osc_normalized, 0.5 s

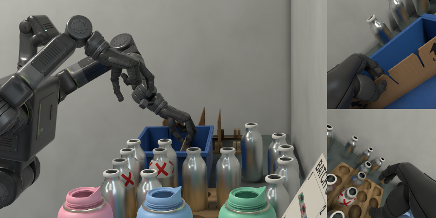R 499 -342 1125, 18 0 -98, 98 0 18, 63, tips 15 8 124, 24 86 126, 6 86 125, -10 40 66, -21 39 59. L 584 61 875, 18 -5 -98, -98 9 -19, 0, tips 17 -47 120, 22 -60 124, 5 -59 121, -9 -33 67, -26 -32 62. Base. Camera 778 -1748 1384, -14 97 -21, 99 13 -5

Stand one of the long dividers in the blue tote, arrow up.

[0.002, 0.001, -0.001, 0.000, 0.000, 0.000, -0.31, 0.000, 0.000, 0.000, 0.000, 0.000, 0.000, 0.000, 0.000, 0.000, 0.000, 0.000, 0.000, 0.000, 0.000, 0.000, 0.000, 0.000, -0.002, 0.000, 0.000, 0.000, 0.67, -0.012, 0.154, 0.043, -0.001, -0.072, 0.013, 0.004, -0.063, 0.012, 0.000, 0.000, 0.000, 0.031, -0.003, 0.008, 0.000, 0.000, 0.000]
